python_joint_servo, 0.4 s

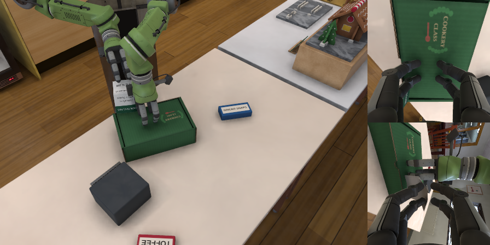R joints -55 -47 29 105 97 60 -119, 408 -45 997, 93 8 -35, 35 3 94, 12, tips 18 -16 146, 18 12 146, -18 11 146, -18 -15 147. L joints -25 4 36 58 139 119 -10, 500 5 908, 3 0 -100, 100 9 3, 31, tips 18 23 146, 18 -23 146, -18 -24 146, -18 23 146. Torso joints 838. Base. Camera 1140 -45 1570, -65 17 -74, 26 96 -1
right.servo_j([-0.958, -0.819, 0.503, 1.829, 1.698, 1.052, -2.069])
right.gripper.move(0.012)
right.move_thumb(0.018, -0.016, 0.146)
right.move_index(0.018, 0.012, 0.146)
right.move_middle(-0.018, 0.011, 0.146)
right.move_ring(-0.018, -0.015, 0.147)
left.servo_j([-0.436, 0.070, 0.628, 1.017, 2.424, 2.079, -0.180])
left.gripper.move(0.031)
left.move_thumb(0.018, 0.023, 0.146)
left.move_index(0.018, -0.023, 0.146)
left.move_middle(-0.018, -0.024, 0.146)
left.move_ring(-0.018, 0.023, 0.146)
torso.move(0.838)
base.move(0.000, 0.000, 0.000)

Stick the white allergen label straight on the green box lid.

right.servo_j([-0.952, -0.819, 0.504, 1.829, 1.702, 1.046, -2.073])
right.move_ring(-0.018, -0.014, 0.146)
left.servo_j([-0.436, 0.063, 0.641, 1.020, 2.412, 2.099, -0.192])
left.gripper.move(0.030)
left.move_index(0.018, -0.022, 0.147)
left.move_middle(-0.018, -0.023, 0.147)
left.move_ring(-0.018, 0.023, 0.147)
